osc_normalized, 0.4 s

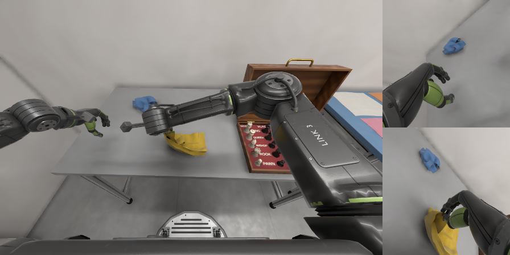R 458 99 101, 10 -10 -99, 99 10 9, 0, tips 15 44 122, 23 56 125, 6 55 124, -10 43 56, -22 42 51. L 448 373 122, 6 1 -100, -100 0 -6, 37, tips 15 -21 124, 24 -73 125, 7 -73 125, -10 -41 65, -21 -39 59. Base. Head 0 49. Camera 100 3 531, 66 0 -75, 0 -100 0

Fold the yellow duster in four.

[-0.033, 0.095, -0.171, -0.029, -0.002, 0.058, 1.00, 0.000, 0.000, 0.000, 0.000, 0.000, 0.000, 0.000, 0.000, 0.000, 0.000, 0.000, 0.000, 0.000, 0.000, 0.000, -0.012, 0.071, 0.000, -0.008, -0.001, 0.058, 0.22, 0.000, 0.000, 0.000, 0.000, 0.000, 0.000, 0.000, 0.000, 0.000, 0.000, 0.000, 0.000, 0.000, 0.000, 0.000, 0.000, 0.000, 0.000, 0.000, 0.000]
